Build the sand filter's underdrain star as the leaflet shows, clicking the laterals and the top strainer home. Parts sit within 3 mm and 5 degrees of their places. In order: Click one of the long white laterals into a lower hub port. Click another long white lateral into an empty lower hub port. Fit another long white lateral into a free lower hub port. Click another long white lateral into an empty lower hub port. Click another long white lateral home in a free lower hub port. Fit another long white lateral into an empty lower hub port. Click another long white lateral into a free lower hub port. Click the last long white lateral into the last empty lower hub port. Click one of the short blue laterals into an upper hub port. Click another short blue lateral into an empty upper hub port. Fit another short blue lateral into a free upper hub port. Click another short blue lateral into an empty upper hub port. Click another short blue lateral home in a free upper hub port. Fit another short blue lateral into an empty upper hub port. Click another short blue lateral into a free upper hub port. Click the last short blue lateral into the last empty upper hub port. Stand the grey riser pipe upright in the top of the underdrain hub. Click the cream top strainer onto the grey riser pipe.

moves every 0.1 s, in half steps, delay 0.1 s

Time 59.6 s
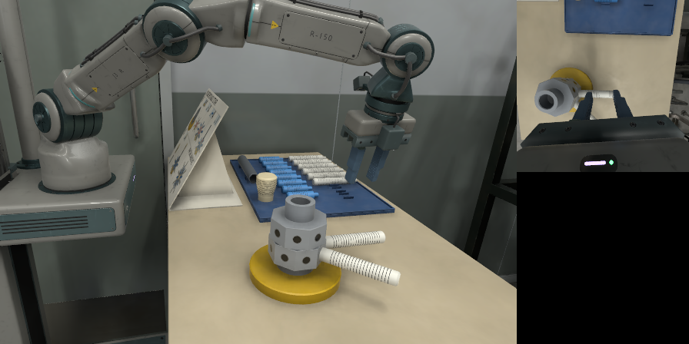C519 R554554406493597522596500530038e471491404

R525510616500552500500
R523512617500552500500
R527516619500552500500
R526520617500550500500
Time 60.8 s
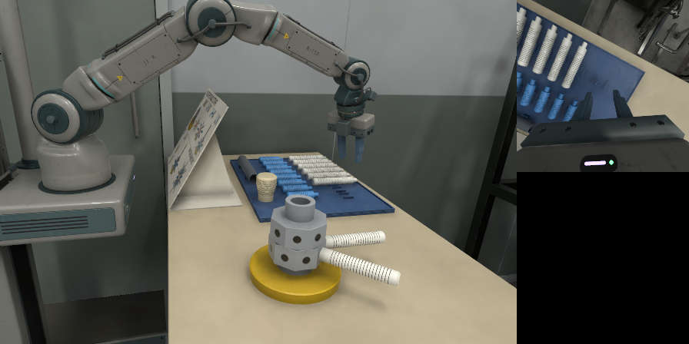C519 R569567480518597516568500426038e478486446

R520536592499548498500
R515536575499544498500
R511534556500538500500
R508530534500530500500
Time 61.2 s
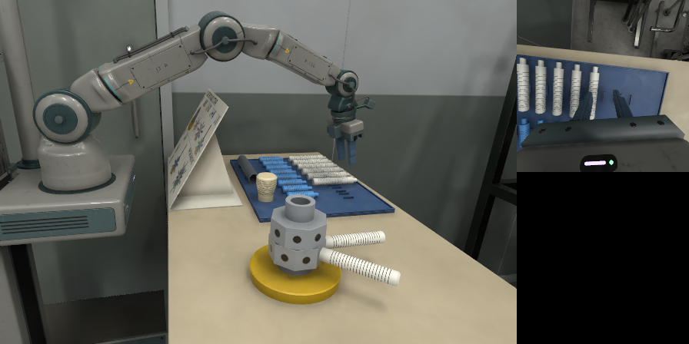C519 R573574499522597510541500409038e481494464

R505526516500520500500
R502524506500510500500
R500524500
R500518500
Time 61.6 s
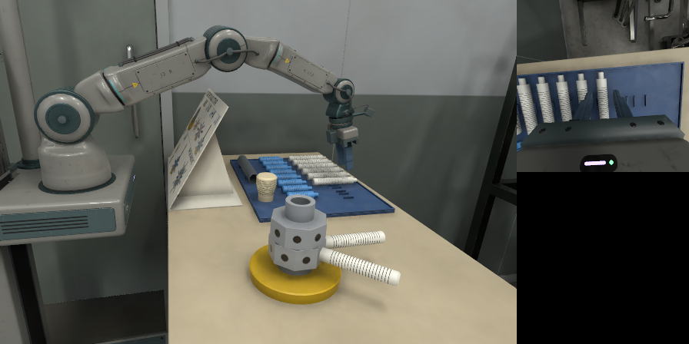C519 R574581505523597505523500403038e483500470

hold
R500502500
hold
hold
R499502498
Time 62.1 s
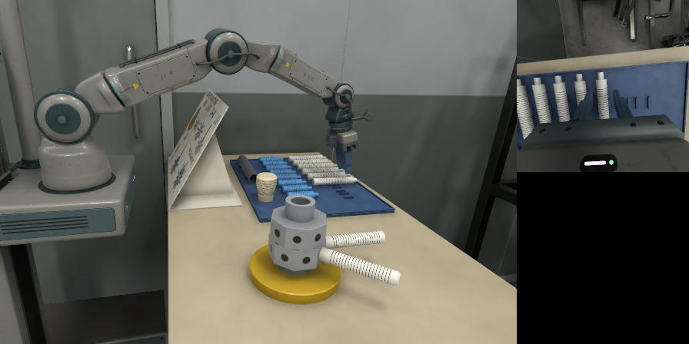C519 R574583505523597505523500403038e483501470

R497516500499500498500
R497532502
R498540504
R498538501
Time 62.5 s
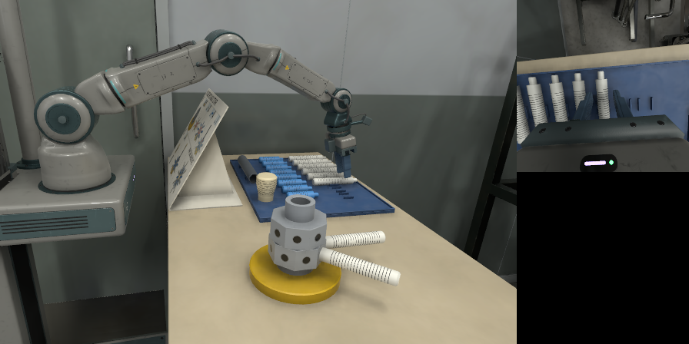C519 R574588506524597505523499403038e483502471

R499530498
R499520498502500499463
hold
hold
